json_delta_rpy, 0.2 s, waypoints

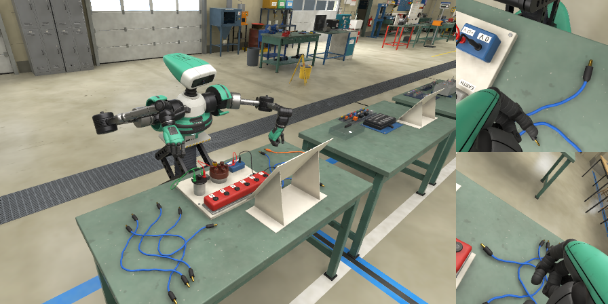R 460 -328 291, -1 0 -100, 99 -14 -2, 10, tips 17 29 106, 18 64 108, 7 44 74, -10 40 66, -22 39 59. L 468 342 156, 14 52 -84, 50 69 52, 11, tips 15 -28 124, 15 -65 126, 6 -44 74, -10 -40 66, -21 -39 60. Base. Camera 1420 -871 917, -66 57 -48, 64 77 4

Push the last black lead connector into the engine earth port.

{"right": {"position": {"x": 0.2, "y": -0.1, "z": 0.2}, "rotation": {"roll": 0.1, "pitch": 0.0, "yaw": 0.1}, "thumb": {"thumb_x": 0.1, "thumb_y": 0.6, "thumb_z": 0.8}, "index": {"index_x": -0.5, "index_y": 0.7, "index_z": -0.8}, "middle": {"middle_x": 0.0, "middle_y": 0.0, "middle_z": 0.1}, "ring": {"ring_x": -0.1, "ring_y": -0.1, "ring_z": -0.4}, "little": {"little_x": 0.2, "little_y": 0.0, "little_z": 0.0}}, "left": {"position": {"x": 2.8, "y": -10.3, "z": -10.5}, "rotation": {"roll": 0.0, "pitch": 3.5, "yaw": -12.5}, "grip": 0.12, "thumb": {"thumb_x": 0.0, "thumb_y": -0.2, "thumb_z": 0.0}, "index": {"index_x": -0.2, "index_y": -0.4, "index_z": 0.0}, "middle": {"middle_x": -0.1, "middle_y": 0.2, "middle_z": 0.2}, "ring": {"ring_x": -0.1, "ring_y": 0.0, "ring_z": 0.2}, "little": {"little_x": -0.1, "little_y": -0.1, "little_z": -0.8}}, "base": {"forward": 0.1, "left": 0.0, "turn_left": 0.0}}
